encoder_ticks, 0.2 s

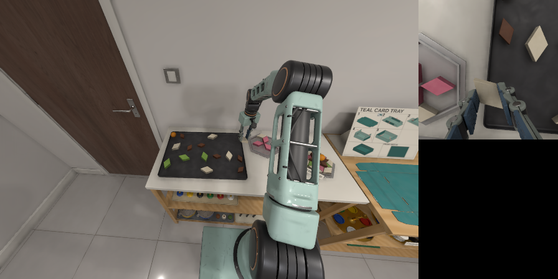R joints 10 49 9 81 -9 51 -19, 613 -39 92, 0 0 -100, -37 93 0, 34. Torso joints 438. Base. Camera -1 140 714, 68 4 -73, 6 -100 0
2158,2601,2153,2971,1944,2625,1827,34,438,0,0,2048

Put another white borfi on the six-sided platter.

2197,2599,2131,2978,1960,2620,1843,32,438,0,0,2048
